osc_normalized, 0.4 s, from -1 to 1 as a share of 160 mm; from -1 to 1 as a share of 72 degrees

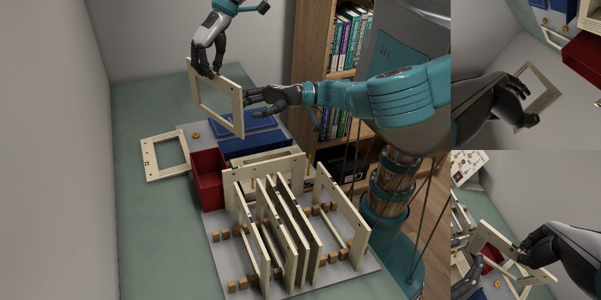R 591 -76 347, 0 0 -100, 94 34 0, 3, tips 15 38 124, 24 55 126, 6 56 125. L 522 -1 267, 94 34 0, -34 94 0, 45, tips 15 -17 124, 23 -77 125, 6 -77 125. Base. Camera 756 698 748, -18 -75 -64, -96 28 -5

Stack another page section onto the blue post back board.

[0.000, 0.000, 0.000, 0.000, 0.000, 0.000, 1.00, 0.000, 0.000, 0.000, 0.000, 0.000, 0.000, 0.000, 0.000, 0.000, 0.012, 0.004, -0.001, 0.000, 0.000, 0.000, 0.07, 0.000, 0.000, 0.000, 0.000, 0.000, 0.000, 0.000, 0.000, 0.000, 0.000, 0.000, 0.000]
